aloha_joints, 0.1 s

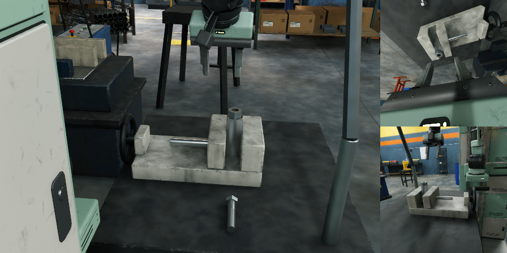R joints 22 1 -27 116 22 48 122, 550 -398 279, 40 -3 -92, 6 100 -1, 52. Torso joints 729. Camera -233 -413 525, 90 9 -43, 10 -99 1
[0.379, 0.009, -0.469, 2.023, 0.390, 0.842, 2.133, 0.47, 0.729]

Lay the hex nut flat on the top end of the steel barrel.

done
